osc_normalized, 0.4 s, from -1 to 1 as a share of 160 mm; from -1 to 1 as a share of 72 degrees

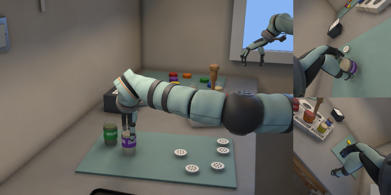R 631 -239 147, 0 0 -100, 80 61 0, 54, tips 13 6 105, 20 72 105, 5 73 105. L 607 505 78, 0 0 -100, -87 49 -1, 56, tips 13 -5 105, 20 -74 105, 5 -74 105. Base. Camera -95 1113 530, 67 -65 -35, -70 -72 -1

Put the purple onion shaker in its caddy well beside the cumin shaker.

[0.000, 0.000, 0.000, 0.000, 0.000, 0.000, -0.36, 0.000, 0.000, 0.000, 0.000, 0.000, 0.000, 0.000, 0.000, 0.000, 0.000, 0.000, 0.000, 0.000, 0.000, 0.000, 0.19, 0.001, -0.081, 0.000, 0.000, 0.072, 0.000, 0.000, 0.064, 0.001, 0.000, 0.000, 0.000]
